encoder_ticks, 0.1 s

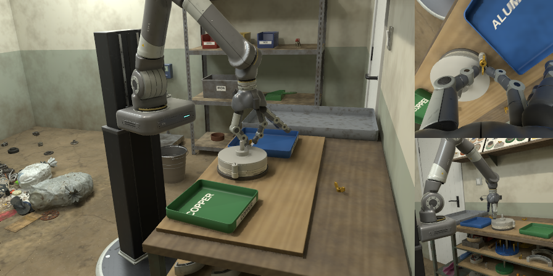R joints 11 16 17 118 -16 51 -68, 520 53 97, 3 6 -100, 46 88 7, 12, tips 0 -21 176, 30 124 157, 0 14 178, -30 125 157. Torso joints 729. Base. Camera 1228 -912 523, -65 69 -33, 74 67 -5
2169,2233,2243,3394,1868,2631,1270,12,0,-21,176,30,124,157,0,14,178,-30,125,157,729,0,0,2048

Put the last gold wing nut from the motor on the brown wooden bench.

2169,2233,2243,3394,1868,2631,1270,2,0,-16,176,30,124,157,0,7,178,-30,124,157,729,0,0,2048
